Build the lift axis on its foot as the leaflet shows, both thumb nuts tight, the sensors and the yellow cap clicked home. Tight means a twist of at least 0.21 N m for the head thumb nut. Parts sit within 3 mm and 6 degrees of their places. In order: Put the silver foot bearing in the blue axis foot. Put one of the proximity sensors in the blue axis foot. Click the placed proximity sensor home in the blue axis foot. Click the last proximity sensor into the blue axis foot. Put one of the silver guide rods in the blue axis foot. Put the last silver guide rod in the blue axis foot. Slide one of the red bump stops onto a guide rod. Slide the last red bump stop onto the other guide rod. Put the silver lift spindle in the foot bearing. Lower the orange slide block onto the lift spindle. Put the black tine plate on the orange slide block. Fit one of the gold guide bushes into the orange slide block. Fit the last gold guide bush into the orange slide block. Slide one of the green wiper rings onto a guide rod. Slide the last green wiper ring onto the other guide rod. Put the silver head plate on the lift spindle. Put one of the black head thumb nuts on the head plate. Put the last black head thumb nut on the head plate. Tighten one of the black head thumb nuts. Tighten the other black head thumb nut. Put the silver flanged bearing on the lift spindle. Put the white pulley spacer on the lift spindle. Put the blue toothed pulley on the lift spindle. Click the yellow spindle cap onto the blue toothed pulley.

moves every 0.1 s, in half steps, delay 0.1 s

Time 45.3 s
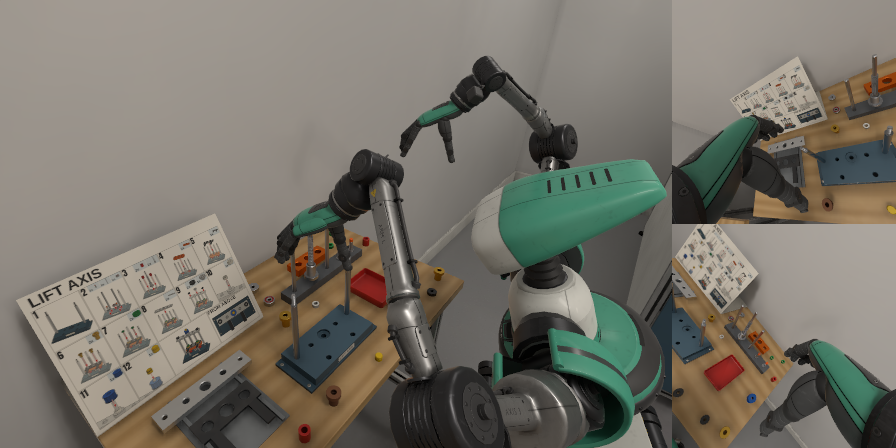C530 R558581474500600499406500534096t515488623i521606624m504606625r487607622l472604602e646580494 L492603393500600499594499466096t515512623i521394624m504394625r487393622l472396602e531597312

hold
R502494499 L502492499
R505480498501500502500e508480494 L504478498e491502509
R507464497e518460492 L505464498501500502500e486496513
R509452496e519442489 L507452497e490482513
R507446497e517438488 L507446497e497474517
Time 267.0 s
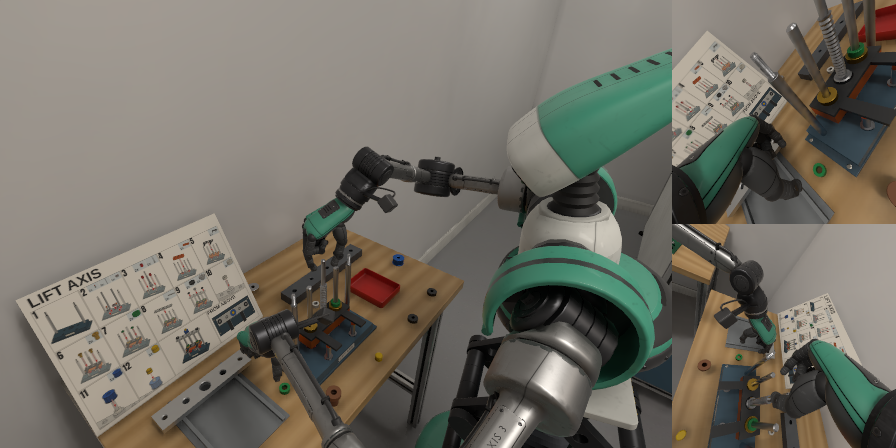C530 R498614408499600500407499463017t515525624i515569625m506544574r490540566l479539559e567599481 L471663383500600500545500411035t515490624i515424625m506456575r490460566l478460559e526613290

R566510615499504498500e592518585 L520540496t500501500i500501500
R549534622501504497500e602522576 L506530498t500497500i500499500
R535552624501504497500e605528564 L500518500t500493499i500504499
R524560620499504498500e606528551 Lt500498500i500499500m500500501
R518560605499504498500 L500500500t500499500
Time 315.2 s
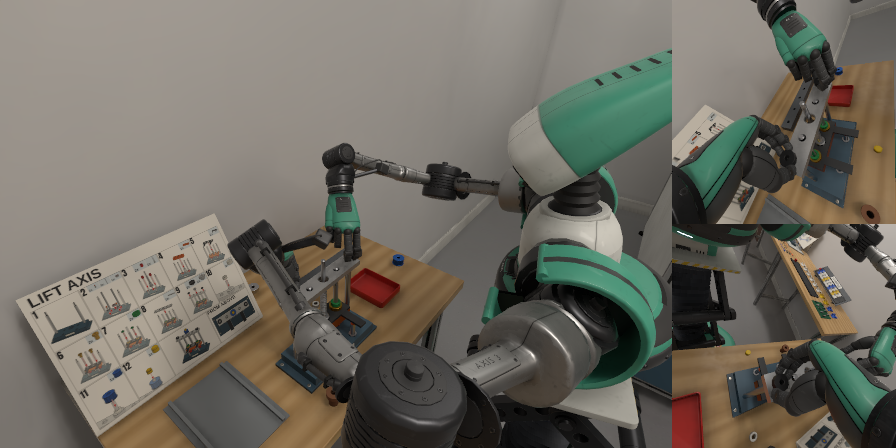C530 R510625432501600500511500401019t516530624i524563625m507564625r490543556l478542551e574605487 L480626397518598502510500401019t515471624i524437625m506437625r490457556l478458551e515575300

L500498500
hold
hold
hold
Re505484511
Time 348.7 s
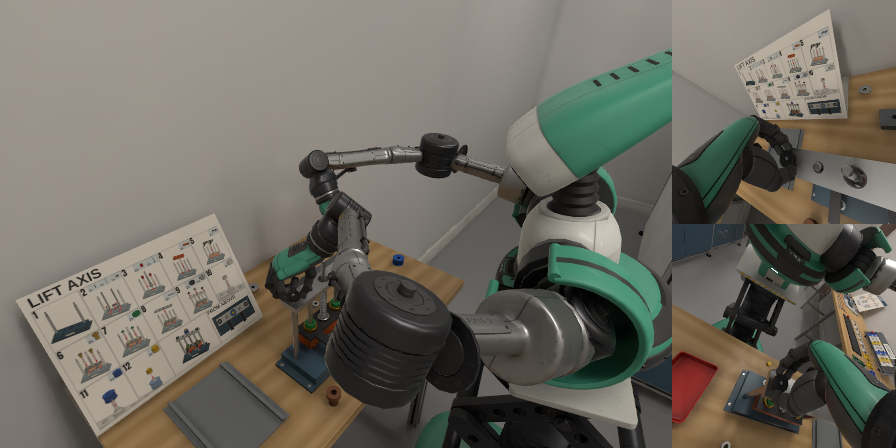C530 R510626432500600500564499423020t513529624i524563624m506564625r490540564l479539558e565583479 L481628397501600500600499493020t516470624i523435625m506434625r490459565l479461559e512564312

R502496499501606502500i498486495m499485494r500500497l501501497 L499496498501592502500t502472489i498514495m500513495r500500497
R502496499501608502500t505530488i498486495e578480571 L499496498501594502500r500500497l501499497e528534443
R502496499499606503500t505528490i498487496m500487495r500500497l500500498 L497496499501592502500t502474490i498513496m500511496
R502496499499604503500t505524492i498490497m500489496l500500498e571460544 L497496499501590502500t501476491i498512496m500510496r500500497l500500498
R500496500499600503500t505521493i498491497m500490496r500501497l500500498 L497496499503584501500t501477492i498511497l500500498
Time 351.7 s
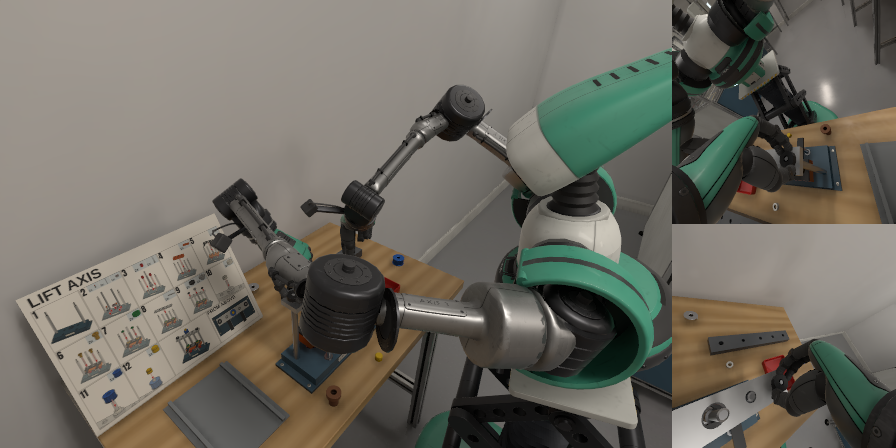C530 R510627431500600499498501600020t515529624i523564625m506564625r490543556l478541551e568552463 L480627396501600500403501522020t514471624i524437625m507435625r490457556l478459551e502578338

Lm499507497
R503494501500498500500t502516495i499492497m500492497 Lt501486496i499505498m500505498
R502494499500492500500t501505499i500497499m500497499 L503498501500494500500t500495499i500502499m500502499
R502494499500484500500t500499500i500501500m500501500e509490505 L503498501500486500500t500501500i500499500m501499500
R502494499500470500500t500499500i500501500m500501500 L502498499500474500500t500501500i500499500m500499500e503492481
R502496499500456500500t500499500i500501500m500502500 L502498499500462500500t500501500i500498500m500498500
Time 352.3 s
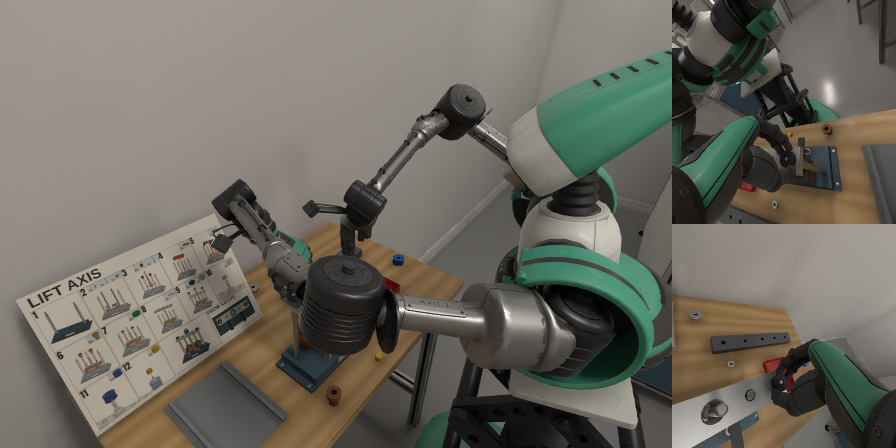C530 R510627431501600499492501600022t516528624i523566625m506565625r490543556l478541551e569551463 L480627396501600500402501518022t514472624i524436625m507434625r490457556l478459551e503578337

R502498499500430500500t500498500i500502500m500502500 L502498499500438500500t501502500i500497500m500497500
R500498500500406500500t500497500i500503500m500503500e546488563 L500498500500418500500t501503500i500496500m500496500
R499498498500394500500i500502500 L499496498500408500500t501503499m500499500
R502498499498392501500t500498500r500498504l500500502e560508581 L502496499502406499500t500502500i500498500r500501502l500501501e520498413
R503500501498392501500m500501500r500499504l500499503 L502498499502406499500t500501500m499500500r500501504l500501503
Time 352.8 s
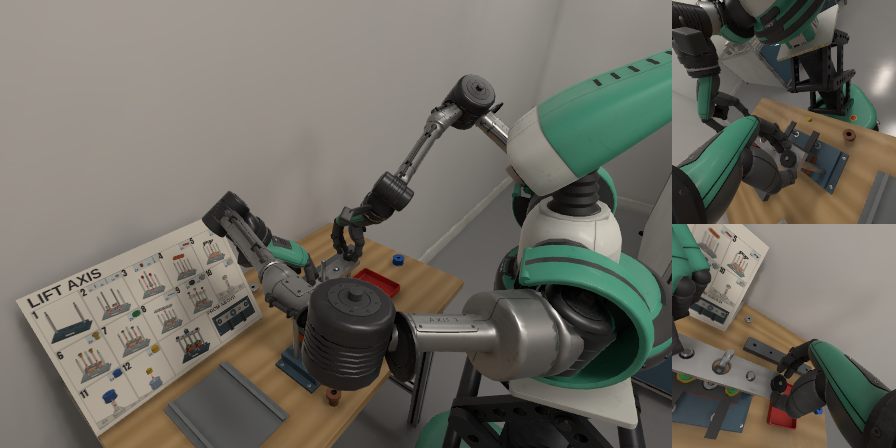C530 R509626431501600500429501571029t516525624i523569625m506569625r490543556l478541551e578549476 L480627396500600499409500458030t515476624i524431625m507430625r490457556l478459551e504578324

R503500501500394500500i500501500m501501500r500498507l501498506 L500498500502408499500i500499500m500499500r500503505l501503504
R503502501500398500500l500499504e549544566 L500498500502412499500r500501506l501501505e534496427
R501502502497404499500r500500503l500500503 L500498500502416499500
R501500502497410499500r500500502l500500502 L500498500502420499500r500499503l500500503
R501500502498414501500r500500502 L500498500501424502500r500500502
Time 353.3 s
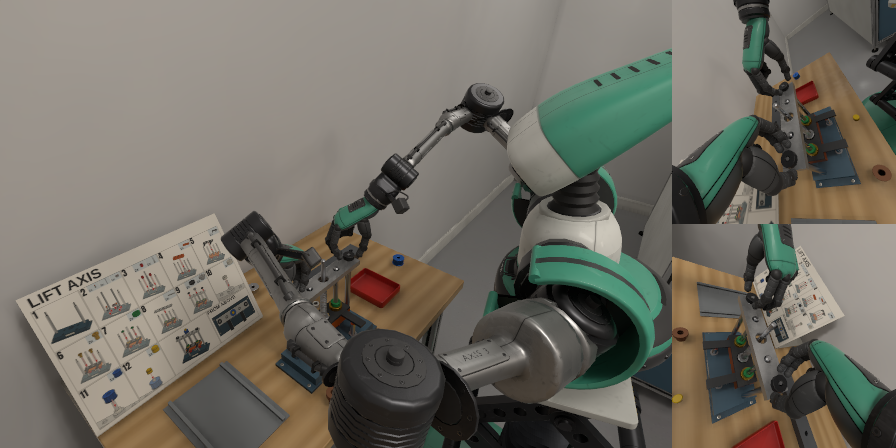C530 R510626431501600500401501483031t515524624i523570625m507570625r490541563l478540557e592558495 L481627396501600499469500405032t514477624i524430625m507430625r490460563l479461557e512577304

R501502502497414499500l500500502 L500500500501426502500r500500502l500500502e525492468
R501502502497414499500r500500502 L500500500502426499500
R500500500497412499500l501500501 L502500499502424499500r500500501
R500502500499406498500 L502500499500420500500e509478496
R502502499499400498500 L501498502500414500500
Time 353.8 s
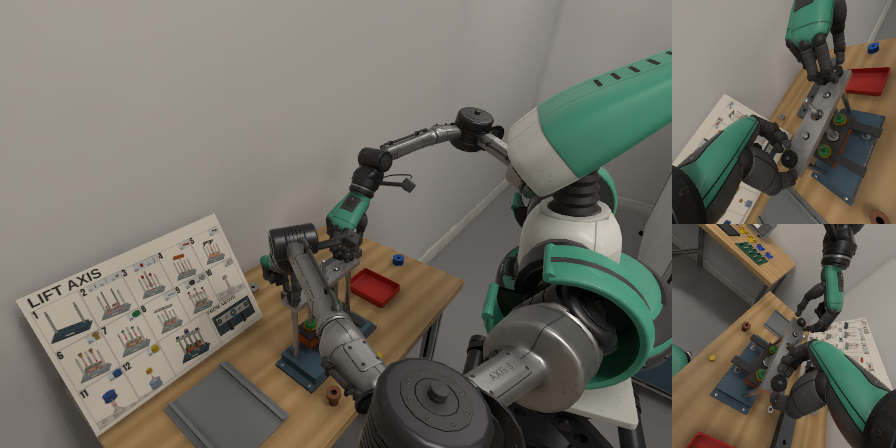C530 R510625431500600500444500417031t515524624i523570625m507570625r490541566l478540559e590574500 L481627397500600500538500408032t514477624i524430625m507430625r490459566l478461559e518576295

R502500499499396498500 L501498502500410500500
R500502500498394496500e422526439 L503500501500408500500
R499502498499392498500 L501500502500406500500
R499502498499390498500e426506416 L500500500499406498500e472456577
R501502497501402497500 L500500500499414498500
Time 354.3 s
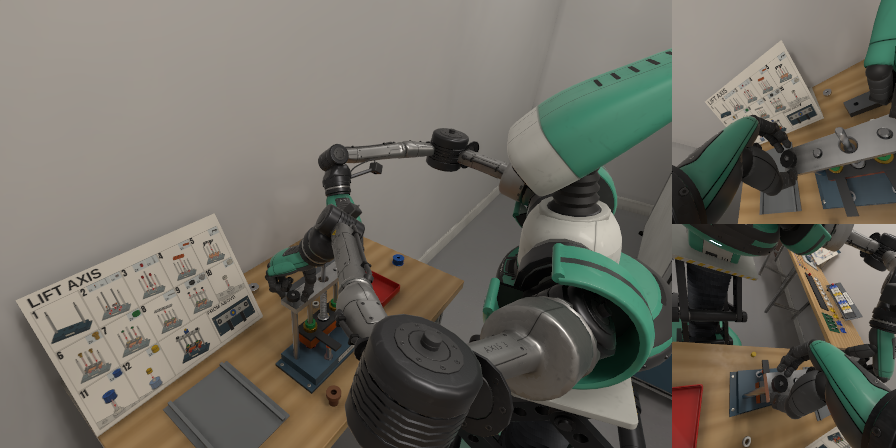C530 R510625432500600499536499407031t515524624i523570625m507570625r490541566l479540559e573583488 L481627397500600501594500465032t514477624i524430625m507430625r490460566l478461559e515567303

R501500497502420499500 L502500499498430501500
R502500499502448499500 L503500501498454501500
R500500500504478498500
hold
hold
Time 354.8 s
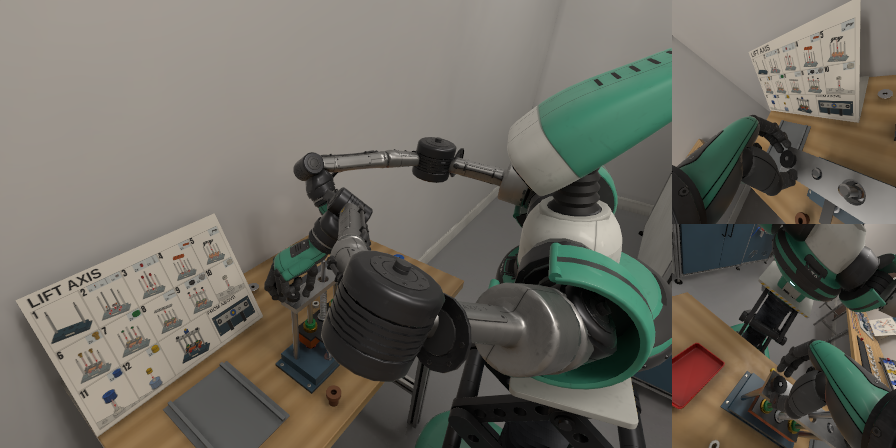C530 R510626431500600499583499444031t515524624i523570625m507570625r490541566l479540559e562584474 L481627397500600501599500517032t514477624i524430625m507430625r490460566l478461559e511562317

hold
R502498499500500500500
Rt500503500i500497500m500496500 Lt501497500i500502500m500503500
R501500502500504500500t500505500i500496500m500495500 L500500500499502498500t501495500i500504500m500504500
R500500500500506500500i500496500m500495500 L500500500500506500500i500504500m500504500
R500500500500510500500t500499500i500496500m500496500 L500500500500508500500t500496500i500504500m500505500
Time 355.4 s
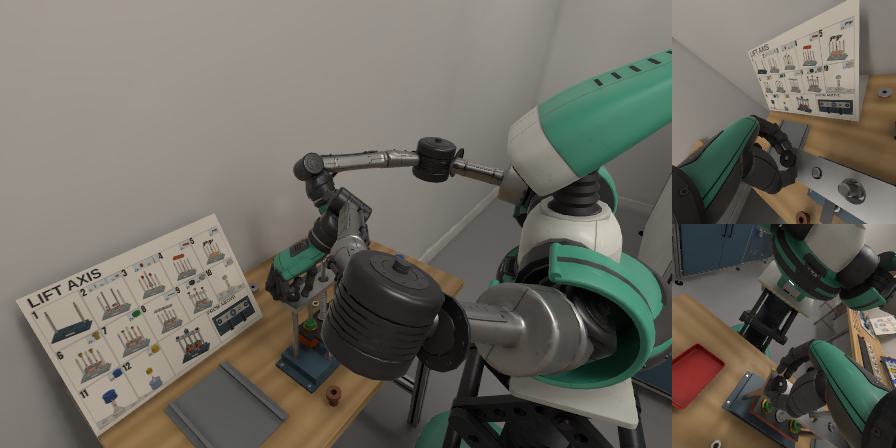C530 R510626432501600499582499442026t515526625i523567625m507566625r490541566l479540559e562584474 L481628397500600500599500516026t515474624i524433625m507432625r490460566l478461559e511562317

R502500499500514500500t500507498m500497498r500500499e507494512 L501498497500512500500t500501500i500499500m499500500e506498489
R502500499500526500500t502521494i499492498m499491496r500500497l500500498 L502498499500522500500t501487497i499505499m499505498r500500499l501500499
R502498499500544500500t503526491i499491496m499489495 L502500499500538500500t502474490i498512496m499511495r500500497l501500497
R502498499501574502500t503526491i499491496r500500497l500500497 L499498498500562500500t503467486i498516494m500516493
R502498499501596502500t504528490i498490497m500488495r500500497e563496578 L499498498501584502500i498515495r500500497l501500497e526534428
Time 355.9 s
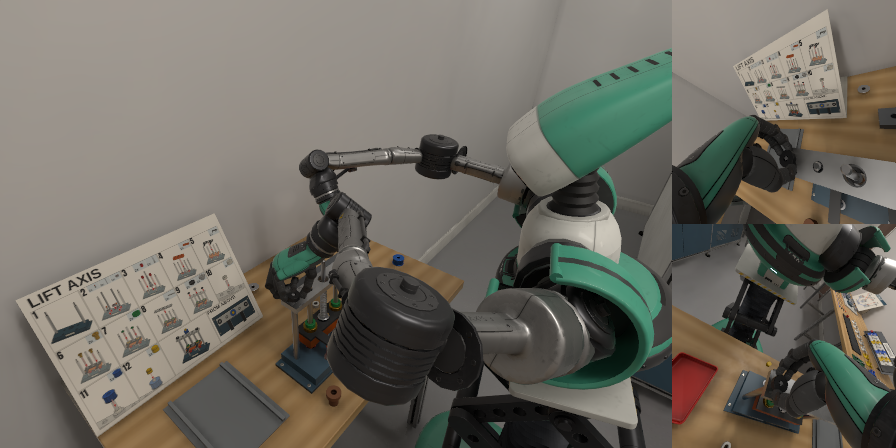C530 R510626432501600500563500422019t515529624i524563624m506563625r490541564l479540558e565584479 L481628397501600500600499492020t516470624i523436625m506435624r490460564l479461557e513563312

R504496498498606501500t504530488i498488496m500486494r500500497l501501498 L499496498501592502500i498515495m500516493r500500497l500500498
R502496499498608501500t504531488r500500497l501501498e580482572 L499496498501594502500t501469487m499515494l500500498
R502496499498608501500t504528489i499489496r500500497l500501498 L497496499501592502500t500471488i498514496r500500497l500500498
R502496499499604503500t504525491i498491497m499488495l500500498e571462544 L497496499501590502500t500474490i498511497m499513495l500499498
R502496499499598503500t504522492i498492497m499489495r500501497l500500498 L497496499501584502500t499476491i498510497m500512496r500499497l500499498
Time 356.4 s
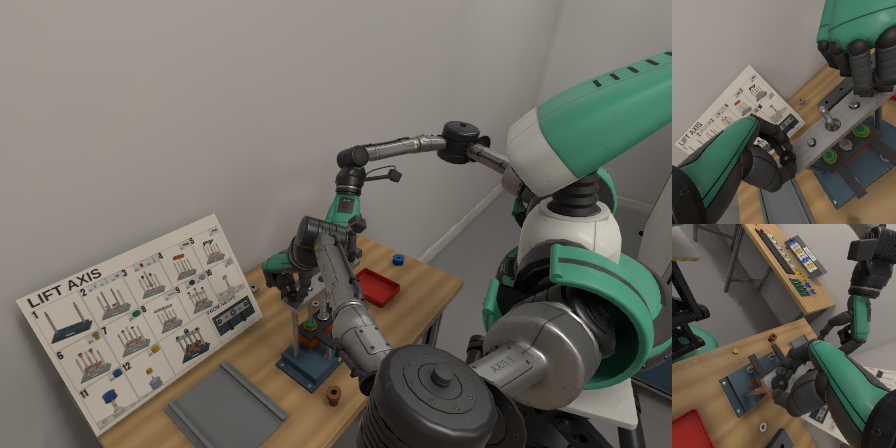C530 R510626431501600500471500404019t514529624i524563624m507564625r490541559l479541554e583580497 L481628397501600499560499420019t517470624i524437625m506435625r490460560l479461554e518572296

R502494499499594503500t504520493l500501498e547428508 L496496500502580499500t499479492i498509497m500510496l500499498e498510496
R500494500498590501500t504519494i499492498m499490496 L496496500502578499500t498481493i498508497m500509496r500499498e481522517
R499494498498586501500r499501499l500501499 L496496500502576499500t498483495i498507498m500508497l500499499
R499494498501584502500t503520493i499491497m500489495 L498496501502574499500t497484495r499499499l500499499
R499496498501586502500r500501499l500500499e488456471 L498496501501574502500t498481493i499509497m500509496
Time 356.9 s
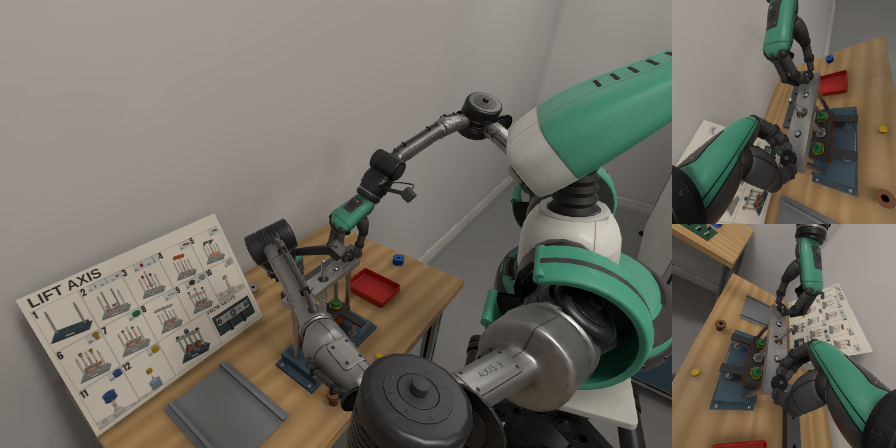C530 R510626431501600499410501457020t515529624i523564625m506564625r490542557l478542552e594563498 L481628396501600500492500400020t517470624i524435625m506435625r490459557l478459552e516578298

R499496498501590502500e470480471 L498496501500576500500r500499499
R499494498501596502500 L500496500500582500500t498480493i499510497r500499499
R499496498501604502500 L501496502500590500500t498478493i498511497m500511496e466496575
R499496498503608501500t502522493i498490497 L501496502500594500500t499476491i498512496m500512495
R499494498503608501500m499488495e436474414 L501498502500594500500
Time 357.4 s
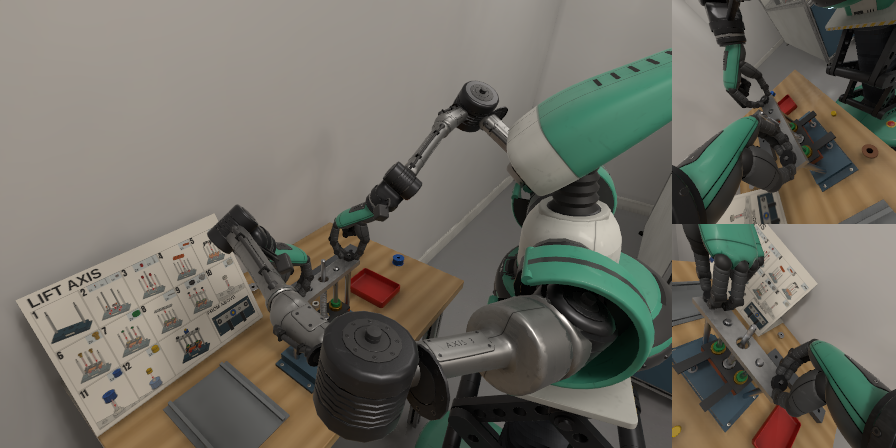C530 R510627431501600498410501543019t516529624i524564625m507564625r490543556l478542551e586555488 L480627396500600500426500433020t515470624i524436625m506435625r490457556l478458551e508578313

R499496498502608499500t502522492 L503498501500594500500t500477491
R502496499502610499500e443498416 L503498501498596501500t500478492i498510497m499512495e486488586
R502496499502598499500 L503498501498586501500
R502496499503580501500e468500440 L504498500498570501500
R502496499502552499500 L504498500497546499500
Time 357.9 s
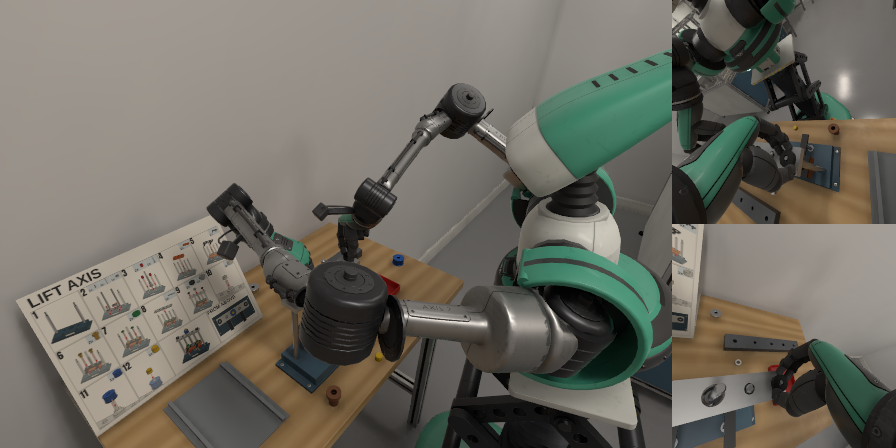C530 R510627431501600499482501598019t515530624i523564625m506564625r490543556l478542551e570553468 L480627396500600501400500508020t515470624i524436625m506435625r490457556l478458551e503577334

R504496498502522499500 L504498500497520499500
Rt502517495i499492498m500491497
R503496501500500500500t501513496i499494498m500492497
Rt501515496i499493498 Lt501479493i498509497m500510496
R502496499500496500500t500508498i499496499m500496498 L504498500500496500500t500490497i499504499m500505498
R502496499500488500500t500501500i500501500m499500500 L504498500500490500500t500501500i501500500m499500500
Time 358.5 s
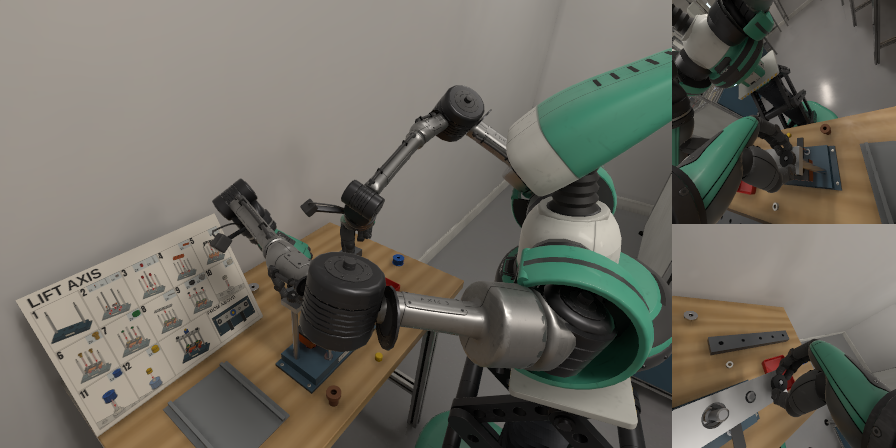C530 R510627431501600499498501600020t516529624i523564625m506564625r490543556l478542551e568553463 L480627396501600500403500522020t515470624i524436625m506435625r490457556l478458551e503577338

R502496499500476500500t500499500m500501500 L504498498500480500500i500499500m500499500
R502498499500462500500t500499500i500501500m500501500 L503498501500468500500t500501500i500498500m500498500
R502498499500440500500t499498500i500502500m500502500e528484536 L503498501500448500500t500501500i500497500m500498500e501496461
R500498500498414501500t499497500i500503500m500503500 L502498499500426500500t500502500i500496500m500497500
R500498500498398501500i500503500m500503500e554492573 L499498498499410498500i500498500m500498500
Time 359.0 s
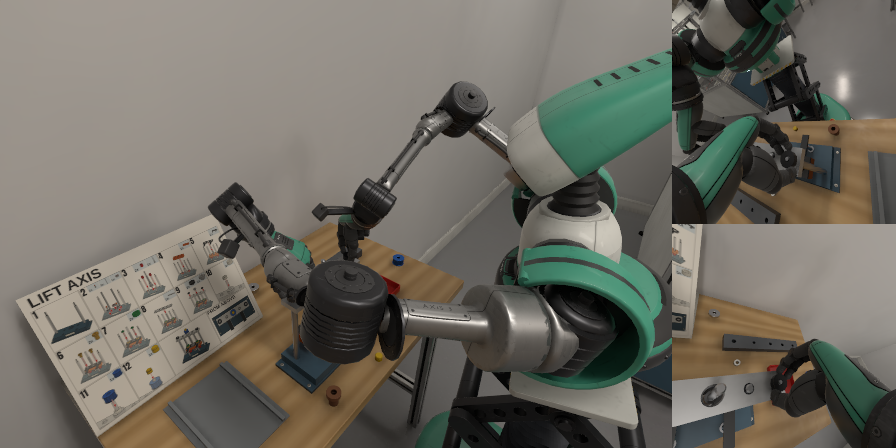C530 R510626431501600500468501595025t516527624i524567625m506567625r490543556l478542551e571551468 L480627396500600500400500497026t514474624i524434625m506433625r490457556l478458551e503577333

R501498497501392502500t500498500i500501500r500499502l500499501 L499496498501406497500r500500501
R502498499501392502500r500499504l500498504 L500496500502406499500t500501500i500499500m500499500r500503503l500501501e526496413
R502500499500392500500t500499500i500501500l501497504 L500496500500406500500r500502506l501502505
R501500502499396498500i500501500r500499506l501499505e554540571 L500496500502408499500r500501504l500501504
R502500504497402499500 L500498500502414499500t501501500i499499500r500500503l500501503
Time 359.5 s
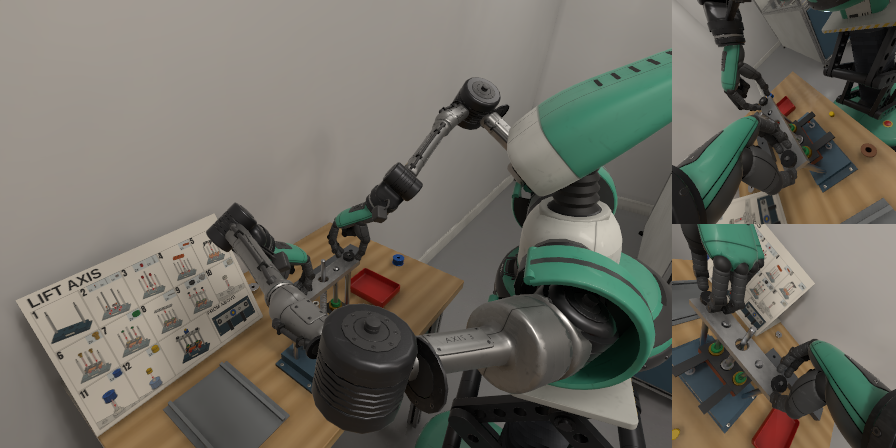C530 R510626431501600500404501526030t516524624i524569625m506569625r490541559l478540554e586554488 L480627396500600499436500423030t514475624i524431625m506431625r490460559l478460553e508577312

R501500502498406501500m500501500r500499505l500500503 L500498500503418501500r500500502l501502503e537494443
R501498502498412501500r500500502 L500500500501424502500r500500502l501501503
R501498502497416499500r500500502l500500502e504568531 L502498499500428500500r500500502
R501502502497416499500 L502500499502426499500r500500502e524492470
R499504503497412499500 L501500502502424499500r500500502l500500502
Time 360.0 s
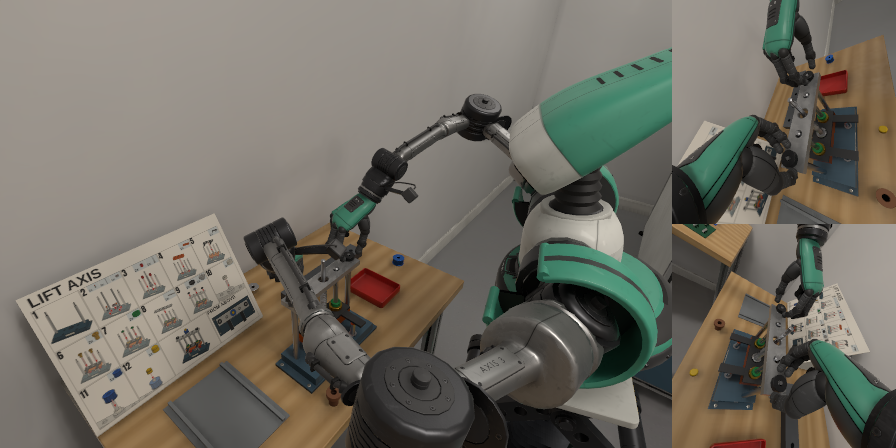C530 R510625431500600501417501445031t516524624i524570625m506570625r490540565l478539558e593566499 L481627396500600499505499400031t515476624i523430625m506430625r490460563l479461558e516576298

R499498503497408499500 L501496502500422500500r500500502
R502502499499402498500 L502502499500416500500e501490502
R502500499499398498500 L502500499500410500500
R499500498499394498500e425526445 L500500500500408500500
R499502498499392498500 L499500503500406500500
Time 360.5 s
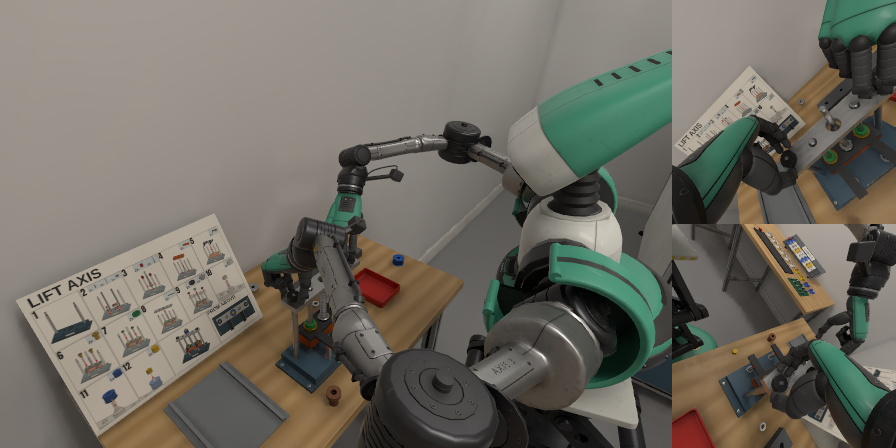C530 R510625432500600500489500401031t516524624i524570625m506570625r490540566l478539559e582581496 L481628397501600500572499431031t515476624i523430625m506430625r490460566l479461560e518573297

R500502500499392498500e424508422 L501500502500406500500
R500502500501396497500 L503500501500410500500
R501502497502412499500 L502500499497424499500
R501500497502436499500 L502500499497444499500
R500498500504466498500 L501500502497470499500
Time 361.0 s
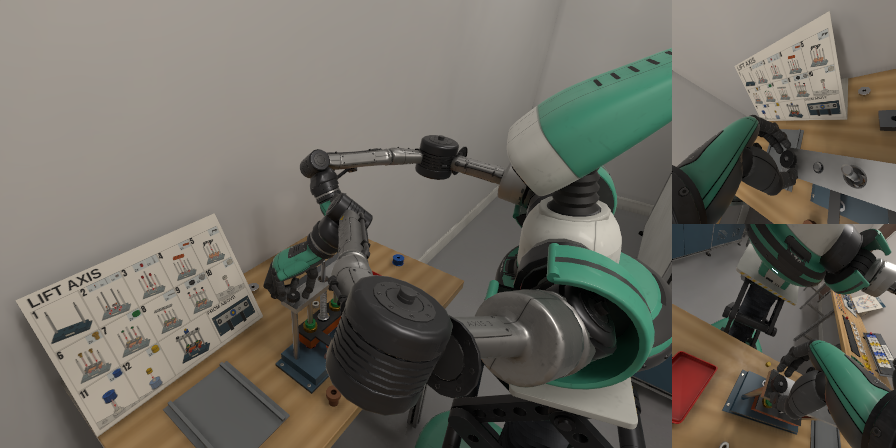C530 R510626431500600498574499432031t516524624i524570625m506570625r490540566l478539559e565584478 L481628397500600501600500504031t515476624i523430625m506430625r490460566l479461560e512565313

hold
L502500499
hold
R502500499500500500500
Rt499501500m500499500 Lt500499500m501500500
R500500500500502500500t499506500i500494500m500493500e500490500 L500500500500502500500t500494500i500505500m501506500
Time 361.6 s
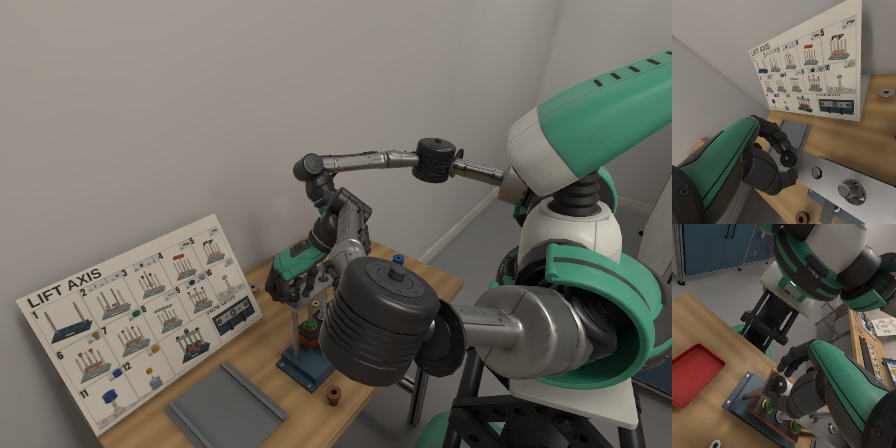C530 R510626431500600499583499444031t516524624i524570625m506570625r490540566l478539559e562584474 L481628397500600500598500517031t515476624i523430625m506430625r490460566l479461560e510564317

R500500500500506500500t500511500i500489500m500489500e504492505 L500500500500504500500t500489500i500510500m500511500
R500498500500510500500t500505499i500499500m500499499 L500500500500508500500t500495500i500506500m500505500e504496494
R502500499500512500500t502515495i499498498m500497497r500500497l501500498 L502498499500510500500t501492497i500501499m500502498r500500499l500499499
R502500499500522500500t503528489i498493496m500492494 L502500499500518500500t502480492i499505497m500507495r500500497l501500497
R502498499500536500500t504532487i498488496m500488495r500500497l501500497 L502500499500530500500t503469487i498512495m499513493l501500497
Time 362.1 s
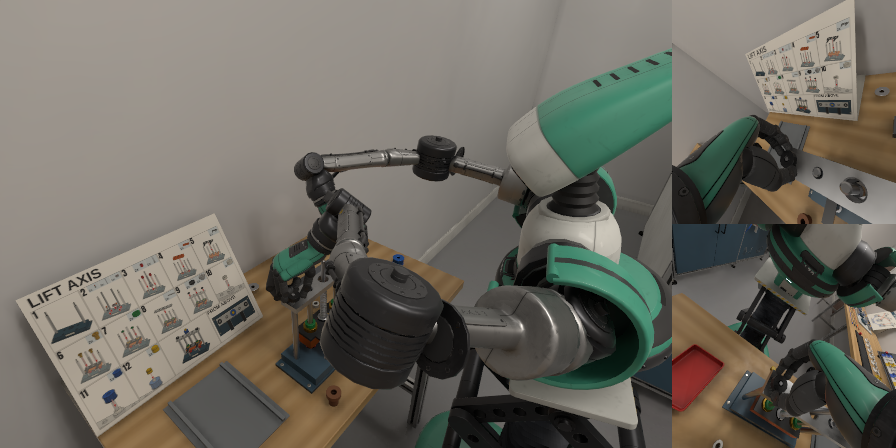C530 R510626432500600500579499439023t514527624i523565625m506565624r490540565l479539559e563583475 L481628397500600500599500512022t516472625i524435625m506435626r490460566l478461560e511563316

R504496498500564500500t504532487i498486496m499486495r500500497 L500496500501554502500i498513496r500500497l501499497
R506496498501592502500l500500498e558496575 L500496500501578502500m499513495r500500497l501499497e523530432
R504496498501606502500r500500497l500500498 L499496498501590502500t502470487r500500497
R504496498498606501500t504532486l500501498e577488574 L499496498500594500500r500500497l500500498
R504496498496590502500i499486495m500486494r499500497l500501498 L497496499500592500500r500500497l500500498
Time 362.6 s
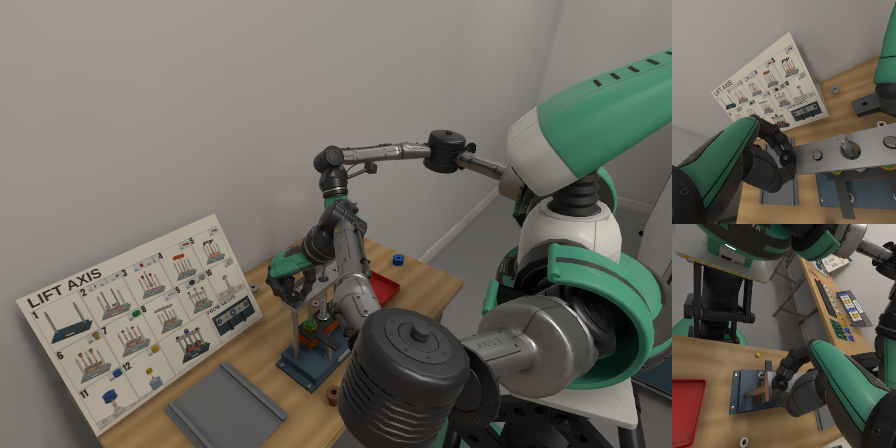C530 R510626432500600501526501403019t514530624i523564624m505564624r491540561l479539555e574583489 L481628397501600499591499458019t516469623i523436625m505435624r490460561l479460555e515570302

R502496499498570501500e553480538 L497496499503590501500
R501496497498558501500t505531487r500501498l500501498 L497494499503590501500r500499498l500499498
R501496497498554501500 L498494501503590501500
R501496497498554501500 L496494502503592501500t501472488i498514495e484506520
R501496497501556502500r499501499l500501499e527462508 L498494501502592499500r499499499l500499499
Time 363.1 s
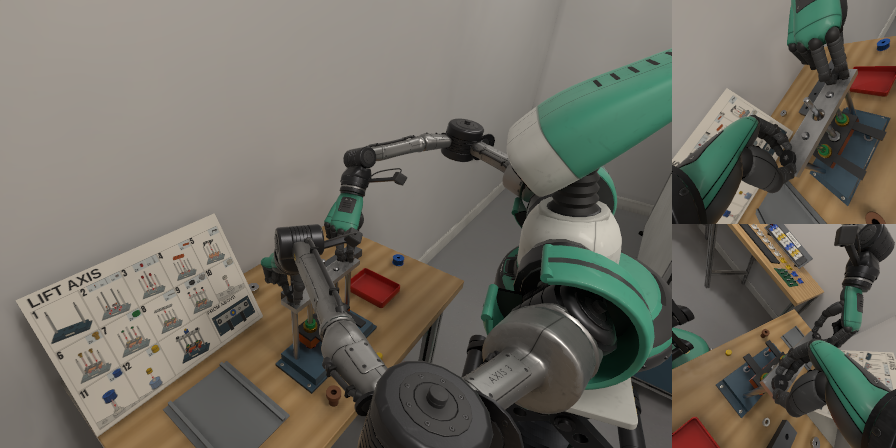C530 R510626432501600499461500408019t514530624i524563624m505564624r490541558l478541552e587579499 L481628396500600499530499405019t517469623i523435625m505435624r490459557l479459552e518577296

R501496497501556502500 L498494501500594500500
R501496497500556500500 L498494501503594501500
R500496500500558500500r500501499e517454495 L499494503502594499500t500472488r500499499e462500570
R499494498501558502500 L501494502500594500500
R499494498501556502500 L501496502500596500500
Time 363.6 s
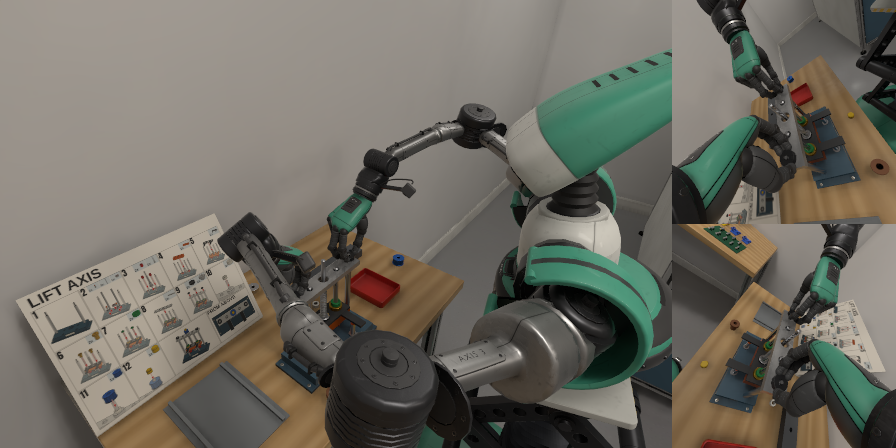C530 R510626431501600499421501439019t514530624i524563624m505564624r490542556l478542551e593569500 L480628396500600500447500415019t517469623i523435625m505435624r490458556l478458551e510578308

R499496498499556503500t504528489i497488496m500487494r500501499e499458481 L501496502500596500500e470498589
R499496498501556502500t505531487i497486495m500485493 L503496501500594500500
R497494499501556502500 L503496501500594500500e486492584
R497496499501558502500 L503496501500586500500
R498496501501558502500e477468466 L504496500498572501500
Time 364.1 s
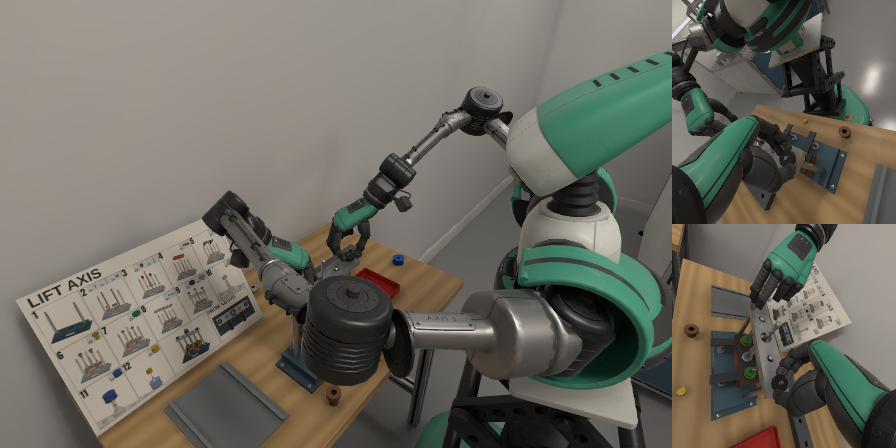C530 R510626431501600499401501486019t513530624i523563624m505564624r490543556l478542551e592559495 L480628396500600501401500485019t515469623i523436624m505435625r490458556l478458551e503578330

R498496501500558500500 L504496500498550501500
R498496501500558500500 L504496500497524499500
R499496503500550500500t510532487
R501496502502534499500
R500498500502524499500t513531487
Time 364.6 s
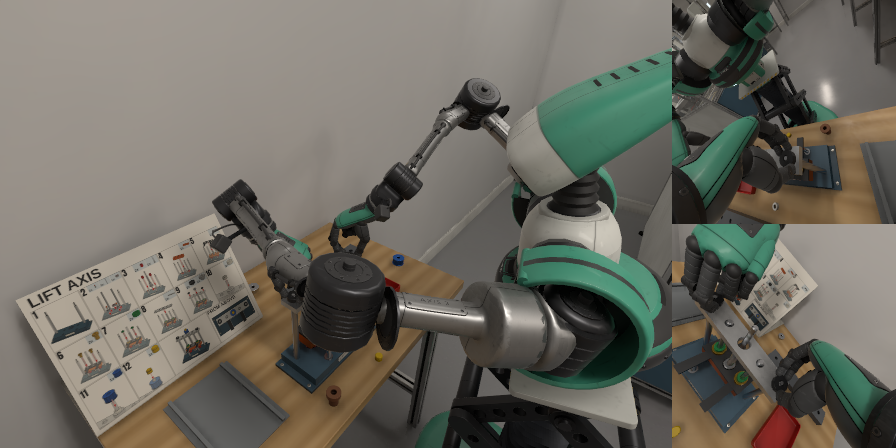C530 R510626431500600499407501536017t508531623i523562624m505563624r490543556l478542551e586553487 L480628396501600500403501522019t515469623i523436624m505435625r490458556l478458551e503578339

R501504497500520500500t508526489i498489497m500486495e487490479
R502504499500518500500
R502504499501518497500t509527488i498489496m500485494 Lt500471488i498512496r500499500
R504506498501520497500
R504506500499520498500t510525489i499491496m501487494
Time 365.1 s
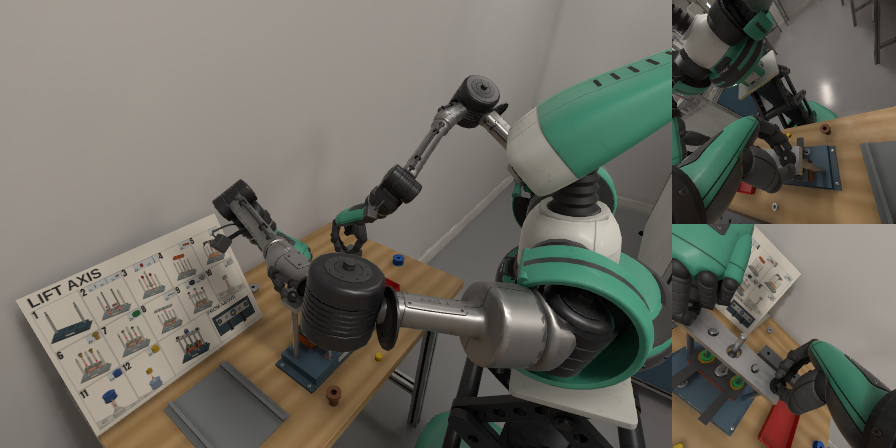C530 R509625431500600500415500552008t508537622i523558624m505562625r490543556l478542551e583550482 L480628396501600500403501522019t515469623i523436624m505435625r490457556l478458551e503578339

R504504500499520498500t511523490i499492497
R504504500499520498500t511522491m500488494
R504506498499520498500t511521492i498494498m499488495
R506506498499520498500t511520493m499489495
R506506500499528498500t511519493
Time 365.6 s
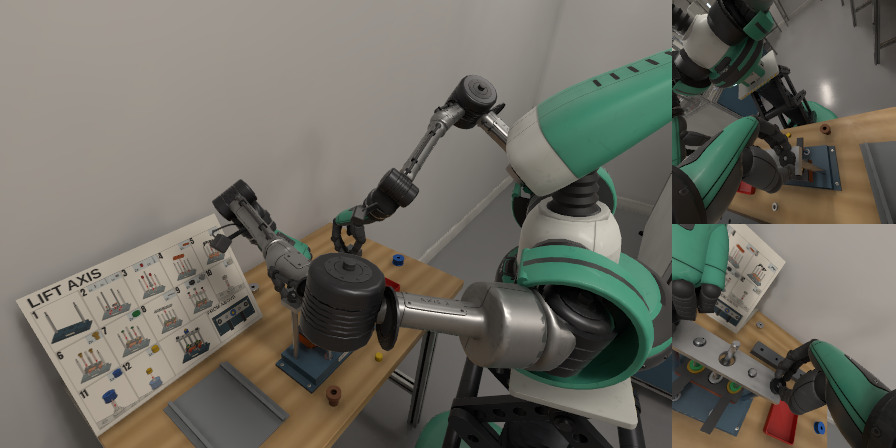C530 R509626431499600500426500567007t506537622i524557623m506562625r490543556l478542551e580550478 L480628396501600500403501522019t514470623i523436624m505435625r490457556l478458551e503578339

R502498499500496500500i498495498 L502498499500500500500
Rt512518493
L503498501
hold
hold
